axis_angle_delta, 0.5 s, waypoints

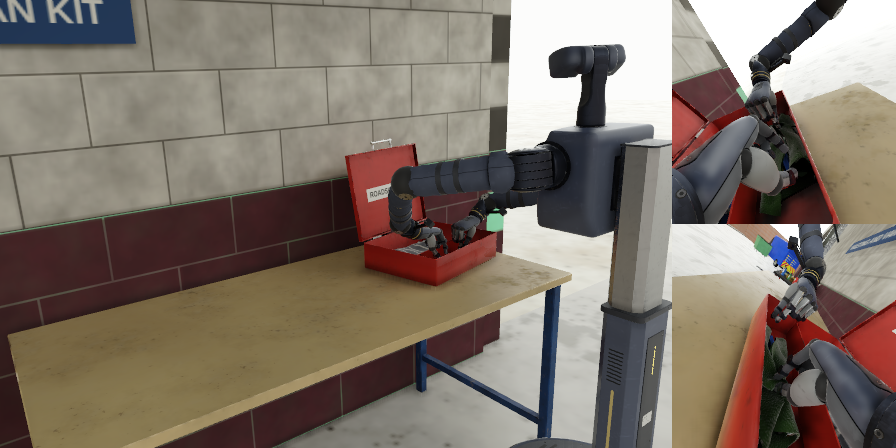R 593 -103 61, -3 30 -95, 6 95 30, 0, tips 14 41 125, 22 55 126, 7 45 63, -10 43 56, -22 42 51. L 542 49 90, -20 -38 -90, -25 91 -32, 14, tips 15 -26 124, 15 -67 125, 6 -44 74, -10 -40 66, -21 -39 60. Base. Camera -775 1375 697, 80 -54 -25, -56 -82 -4

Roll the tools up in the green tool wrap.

right position: 0.0 0.0 -0.1; gripper: 0.0; thumb: 0.2 1.9 -0.7; index: -0.3 -1.9 -0.8; middle: 0.0 0.0 0.0; ring: 0.0 0.0 0.0; little: 0.0 0.0 0.0
left position: -0.1 -0.3 -0.4; rotation: -0.89 -0.28 0.36 1.3; gripper: 0.8; thumb: 0.0 -0.4 -0.1; index: 0.0 0.5 -0.1; middle: 0.0 0.0 -0.1; ring: 0.0 -0.1 0.0; little: 0.0 0.0 -0.1
base: 0.0 0.0 0.0
